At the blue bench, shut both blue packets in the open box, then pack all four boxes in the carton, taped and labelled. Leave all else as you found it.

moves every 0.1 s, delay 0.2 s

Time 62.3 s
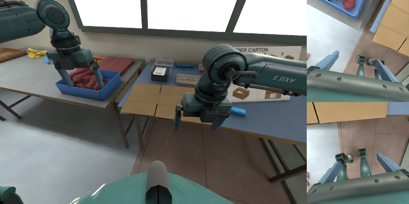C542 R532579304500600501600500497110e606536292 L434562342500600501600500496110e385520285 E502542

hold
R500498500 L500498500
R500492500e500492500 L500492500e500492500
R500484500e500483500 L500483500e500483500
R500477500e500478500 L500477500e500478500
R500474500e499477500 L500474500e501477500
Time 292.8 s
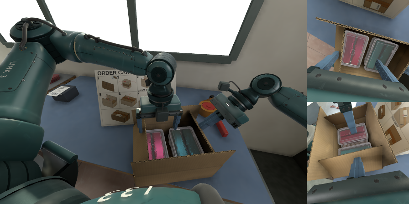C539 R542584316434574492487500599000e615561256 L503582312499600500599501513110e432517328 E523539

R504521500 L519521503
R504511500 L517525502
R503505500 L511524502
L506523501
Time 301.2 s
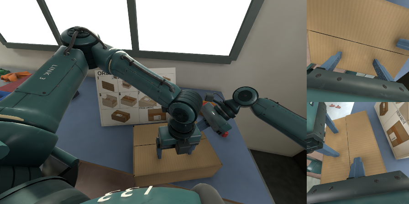C538 R535596317433574491487500599000e611565259 L517597297500600501599500513094e453521331 E523539

R502503509 L502506508
R503504513 L503507513
R504504516 L504507518
R504503517 L503507519
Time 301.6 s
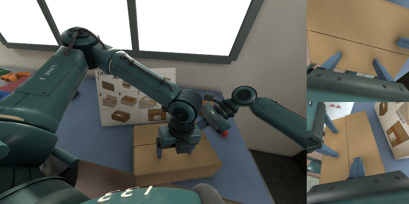C538 R535596319434574491486500599000e611565260 L517597298500600500599500513094e453521331 E523539

R504503517 L503507519
R504503516 L503507519
R504503515e494495508 L503507518
R503504510 L502507513
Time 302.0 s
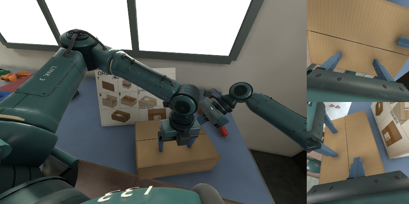C538 R537596325433574491486500599000e607565264 L519597304500600500599500513094e452523331 E523539

hold
L500507505
hold
R501501503 L500505505
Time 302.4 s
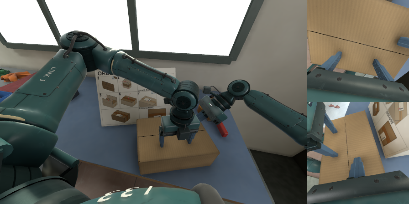C538 R538596329434574491486500599000e606564266 L520597307500600500599500513094e451523332 E523539

R500486509 L500494505
R500470515 L500481505
R501462518 L500472503e496484495
R504461518 L500471502e496482494
R508462519 L500470501
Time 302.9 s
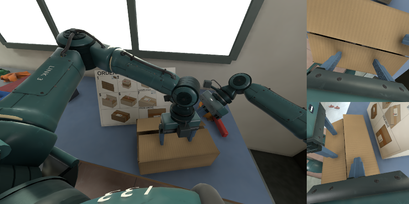C539 R538591331433574491486500599000e604560268 L520595308500600500599500513095e450521331 E523539

R513465520502499498540 L500470501
R524472520509492485540 L500470501
R535482519517483472540e485457510 L500471500
R541500513520476468540e494466503 L500471500
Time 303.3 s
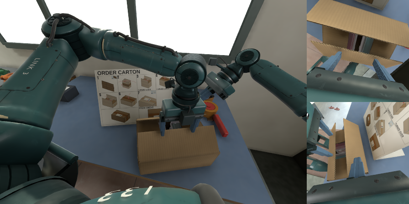C539 R541572340435575491486500599000e598550275 L520580308500600500599500513095e448514328 E523539

R544517506518471469540 L500472500
R543526502517467472540 L501473500
R540529500516465475540 L500473500
R536530498515463479534 L500473500
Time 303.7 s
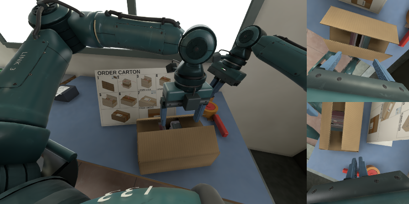C539 R558571346475597499451488586012e595536277 L520567308500600500599500513095e446509326 E523539

R534531499515462483500e530510475 L501474500
R534536502516463487500 L501477500
R533541503515467491500 L500479500
R527539502512476495500 L500483501
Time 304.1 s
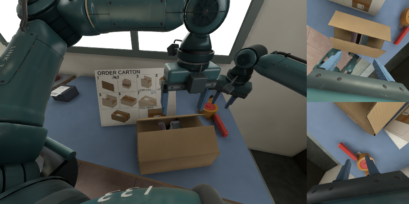C539 R574584346503598518410495544048e606540268 L520555308500600500599500513095e446505324 E523539

R519529502508485497500 L500487501
R510516501504493499500 L500493500
hold
hold
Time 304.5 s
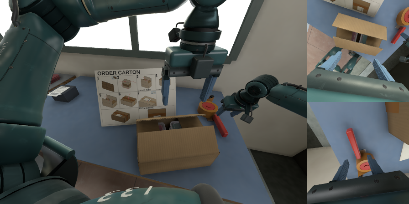C539 R586600347502593536400500507055e616549257 L520547308500600500599500513095e446502322 E523539

hold
hold
R500514506 L500500500
R500528512
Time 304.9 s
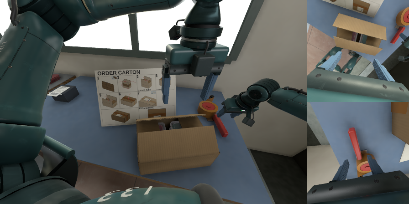C539 R587601347502593537400500505055e616550257 L520547308500600500599500513095e446502322 E523539

R501534513
R501531512
R500524509
R500518507
